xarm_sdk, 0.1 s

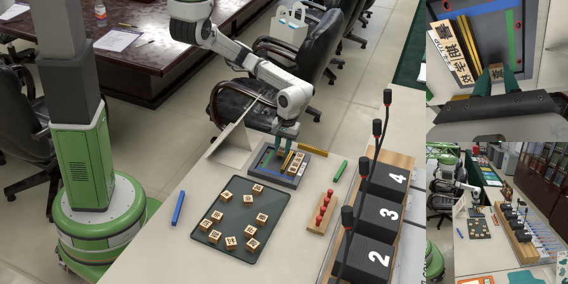R 676 -28 42, 0 0 -100, -92 39 0, 29. Base. Camera 429 -1313 1042, -1 80 -61, 100 3 3
arm.set_servo_cartesian([676.1, -27.7, 41.8, 179.9, -0.2, -113.1])
arm.set_gripper_position(261)
base.move(0.0, 0.0, 0.0)

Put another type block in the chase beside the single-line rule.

arm.set_servo_cartesian([677.1, -26.6, 37.3, 180.0, -0.3, -113.1])
arm.set_gripper_position(173)
